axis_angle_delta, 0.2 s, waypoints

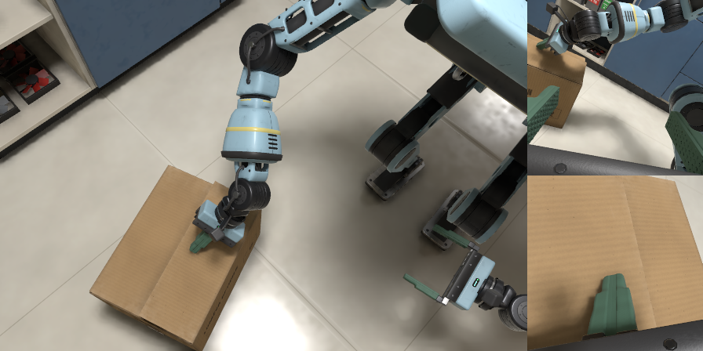R 658 -291 273, 69 -17 -71, 31 -81 50, 0. L 343 91 415, 18 -98 -7, -95 -19 25, 110. Camera 783 25 1332, -32 -29 -90, -72 70 3

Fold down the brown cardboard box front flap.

right position: 0.2 -0.5 -2.4; rotation: -0.88 0.42 -0.20 0.7; gripper: 0.0
left position: 0.0 0.0 0.0
